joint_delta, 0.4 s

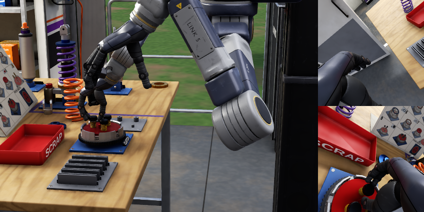R joints 28 89 -117 101 43 -69 105, 502 -113 90, 0 -1 -100, 97 -23 0, 29, tips 15 25 124, 24 69 125, 7 68 125, -9 40 63, -22 39 57. L joints -85 -66 143 127 86 -111 15, 305 369 328, 0 0 -100, -100 0 0, 96, tips 15 12 123, 21 -106 124, 4 -106 125, -13 -107 122, -28 -104 102. Torso joints 565. Base. Camera 61 1433 603, 14 -95 -29, -99 -15 -1

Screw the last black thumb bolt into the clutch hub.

R586553452515497777242492t500505500i500495500m500495500r499500504l500500503 L499497502498502499501500 T499
